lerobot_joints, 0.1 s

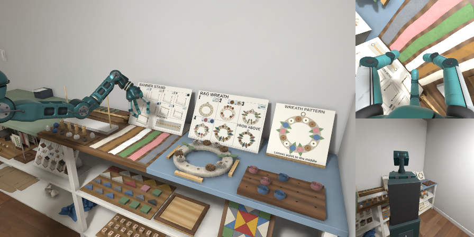R joints -7 68 57 -43 -88 -135, 724 -23 1036, 17 -18 -97, -62 74 -25, 52, tips 0 -47 153, 26 15 153, -24 14 153. Torso joints 586. Base. Camera -7 -1128 1535, 63 68 -38, 73 -68 0
{"j1.pos": -7.4, "j2.pos": 67.7, "j3.pos": 56.8, "j4.pos": -43.0, "j5.pos": -87.6, "j6.pos": -135.3, "grip.pos": 35, "thumb_x.pos": 0.0, "thumb_y.pos": -46.7, "thumb_z.pos": 152.9, "index_x.pos": 25.6, "index_y.pos": 14.8, "index_z.pos": 152.7, "middle_x.pos": -23.6, "middle_y.pos": 13.6, "middle_z.pos": 152.6, "t1.pos": 585.5, "forward.pos": 0.0, "left.pos": 0.0, "turn_left.pos": 0.0}

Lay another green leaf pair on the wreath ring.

{"j1.pos": -7.4, "j2.pos": 67.5, "j3.pos": 57.3, "j4.pos": -43.1, "j5.pos": -87.8, "j6.pos": -135.4, "grip.pos": 36, "thumb_x.pos": 0.0, "thumb_y.pos": -46.8, "thumb_z.pos": 152.9, "index_x.pos": 25.6, "index_y.pos": 14.8, "index_z.pos": 152.6, "middle_x.pos": -23.6, "middle_y.pos": 13.5, "middle_z.pos": 153.3, "t1.pos": 585.5, "forward.pos": 30.2, "left.pos": 1.7, "turn_left.pos": 7.0}
